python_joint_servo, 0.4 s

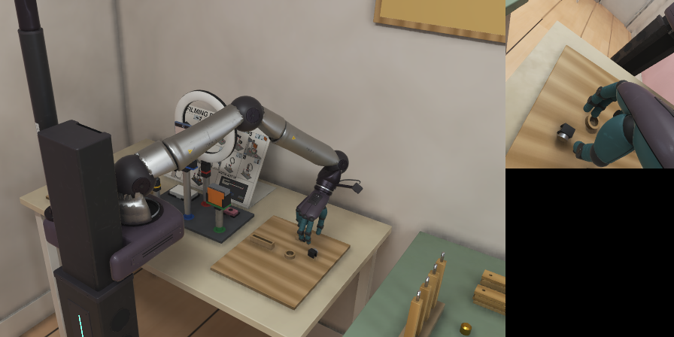R joints 23 72 -16 53 0 90 155, 486 -308 829, -1 0 -100, -99 13 1, 45, tips 15 17 124, 23 77 125, 6 77 125, -10 40 66, -21 39 60. Torso joints 703. Base. Camera -727 -920 1781, 72 50 -47, 58 -81 2
arm.servo_j([0.394, 1.256, -0.274, 0.923, 0.002, 1.579, 2.708])
arm.gripper.move(0.045)
arm.move_thumb(0.015, 0.017, 0.124)
arm.move_index(0.023, 0.077, 0.125)
arm.move_middle(0.006, 0.077, 0.125)
arm.move_ring(-0.010, 0.040, 0.066)
arm.move_little(-0.021, 0.039, 0.060)
torso.move(0.703)
base.move(0.000, 0.000, 0.000)

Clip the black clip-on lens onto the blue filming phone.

arm.servo_j([0.424, 1.323, -0.272, 0.855, 0.031, 1.580, 2.734])
arm.move_little(-0.021, 0.039, 0.059)
